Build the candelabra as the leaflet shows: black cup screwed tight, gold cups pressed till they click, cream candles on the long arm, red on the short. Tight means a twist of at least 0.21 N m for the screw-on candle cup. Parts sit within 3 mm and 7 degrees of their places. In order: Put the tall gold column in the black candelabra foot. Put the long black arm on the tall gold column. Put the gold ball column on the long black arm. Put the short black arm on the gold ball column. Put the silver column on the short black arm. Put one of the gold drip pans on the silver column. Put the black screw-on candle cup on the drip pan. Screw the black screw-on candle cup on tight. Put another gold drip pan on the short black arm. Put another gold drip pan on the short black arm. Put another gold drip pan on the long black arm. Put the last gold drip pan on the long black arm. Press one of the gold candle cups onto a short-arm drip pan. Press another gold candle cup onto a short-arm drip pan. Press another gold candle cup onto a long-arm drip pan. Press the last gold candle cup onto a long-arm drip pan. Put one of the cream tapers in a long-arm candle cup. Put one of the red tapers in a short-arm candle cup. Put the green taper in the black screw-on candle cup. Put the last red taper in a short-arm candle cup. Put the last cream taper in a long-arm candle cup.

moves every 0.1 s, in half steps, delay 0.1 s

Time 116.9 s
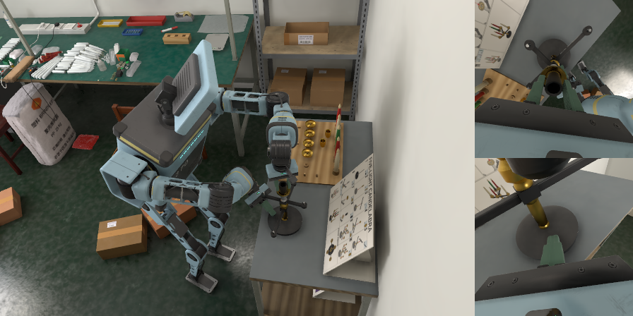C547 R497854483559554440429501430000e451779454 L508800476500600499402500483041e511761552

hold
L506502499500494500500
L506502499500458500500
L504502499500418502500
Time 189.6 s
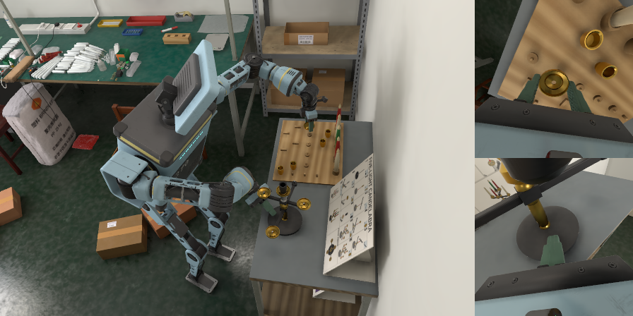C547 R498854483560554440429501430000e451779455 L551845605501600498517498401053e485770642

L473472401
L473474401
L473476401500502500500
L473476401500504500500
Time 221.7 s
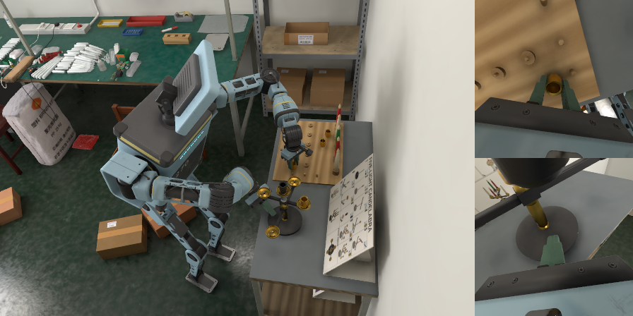C547 R498854483559554440428502430000e451779454 L525853548500600499423499436029e503779620

L502498498
R500512498501500504500 L502488498
R500520498503500505500 L500476498
R498524498503500505500 L498464498
R497528495503500506500 L499452494
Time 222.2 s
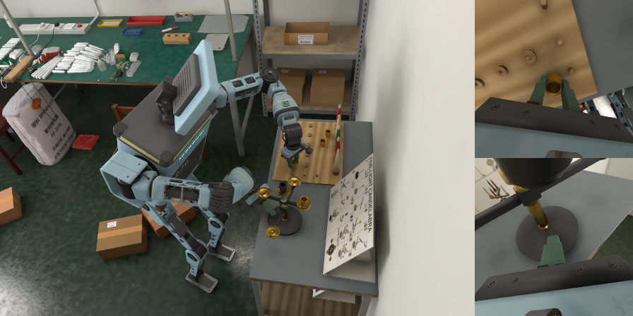C547 R498854483559554440428502430000e451779454 L525851548500600499423499436029e503778621

L495434481500498500500
L488424468
L479422451500498502500e520472468
L472426438
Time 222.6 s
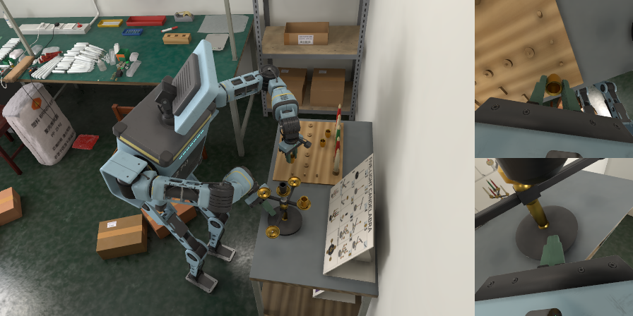C547 R497854483559554440428501430000e451779454 L522835544500600499424499435029e504774620

L467432431502498500500
L464440426502496500500
L462448422500496502500
L461454418
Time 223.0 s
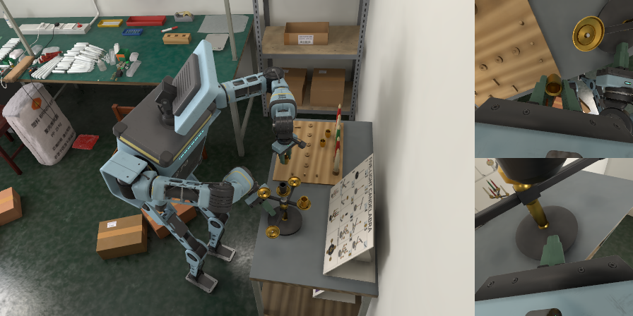C547 R497854483559554440428501430000e451779454 L513821529500600499425500433029e510769608

L457460415500496500500
L457466413500496500500e516478409
L456472411
L456474411500498502500
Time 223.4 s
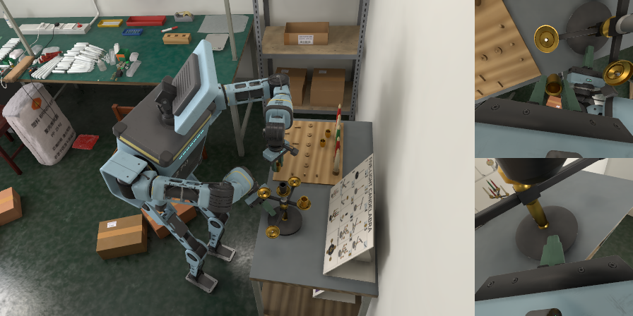C547 R498854483559554440428501430000e451779454 L503812511500600500427499432029e514766590

R501528496 L453478413500496500500
L457478415
L462484424498498500500
L468494437
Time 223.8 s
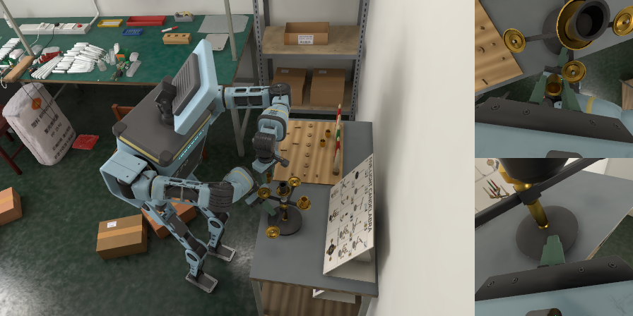C547 R498854483559554440428501430000e451779455 L493807493500600500428500430029e514762569

L482502457
L491508475
L499516490500500502500
L503520496
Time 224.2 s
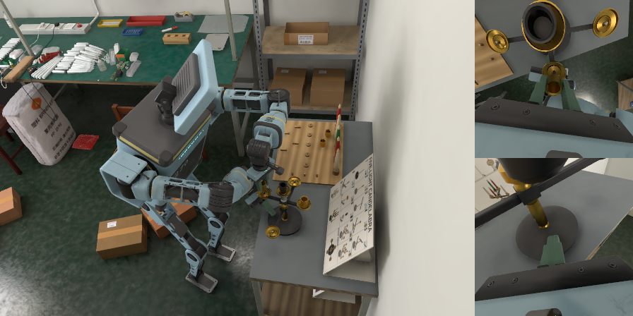C547 R498854483559554440428501430000e451779455 L488807485500600499429499430029e513762559

L504514499
hold
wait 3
L506502499
hold
